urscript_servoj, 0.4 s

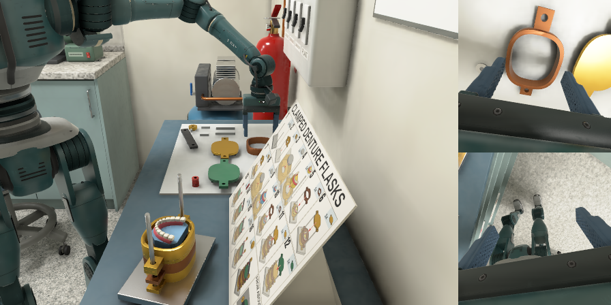R joints 119 47 -94 114 -65 98 -112, 378 -176 1225, 0 0 -100, 0 -100 0, 110. L joints 79 96 -111 83 -83 57 -54, 283 618 905, 2 -1 -100, -64 -77 0, 80. Torso joints 502. Base. Camera 1038 -150 1347, -69 58 -43, 65 76 0
servoj([2.0809, 0.8229, -1.6478, 1.9848, -1.1317, 1.7022, -1.9630]) # right
rq_move(0) # right
servoj([1.3724, 1.6710, -1.9435, 1.4564, -1.4532, 0.9918, -0.9473]) # left
rq_move(69) # left
set_torso([0.502])
set_base([0.000, 0.000, 0.0000])

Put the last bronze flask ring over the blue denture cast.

servoj([1.3266, 1.6184, -1.9898, 1.4019, -1.4027, 0.9056, -0.9722]) # left
rq_move(19) # left
set_base([0.000, 0.000, 0.0002])
